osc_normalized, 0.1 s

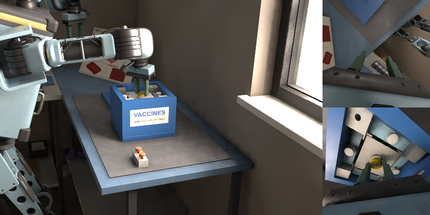R 497 -73 174, 12 10 -99, -65 76 0, 33. L 296 370 318, 0 0 -100, -83 -56 0, 58. Base. Camera 14 -1578 715, 33 87 -36, 94 -34 3

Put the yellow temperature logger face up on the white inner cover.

[0.000, 0.000, 0.012, 0.000, 0.000, 0.000, 0.14, 0.075, -0.032, -0.062, 0.000, 0.000, 0.083, 0.02, 0.000, 0.000, 0.000]
